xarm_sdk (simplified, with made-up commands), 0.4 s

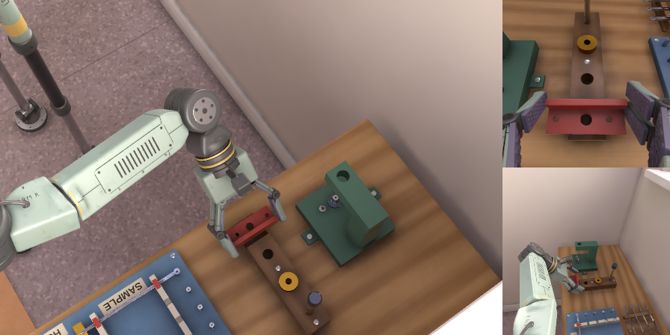R 763 105 54, 68 -19 -71, -27 -96 -1, 92. Camera 981 -176 1218, -24 29 -93, 77 64 0
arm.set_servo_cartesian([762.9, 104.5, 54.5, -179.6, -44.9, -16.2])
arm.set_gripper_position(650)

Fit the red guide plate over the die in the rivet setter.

arm.set_servo_cartesian([777.3, 151.9, 73.6, -179.6, -45.0, -16.2])
arm.set_gripper_position(619)
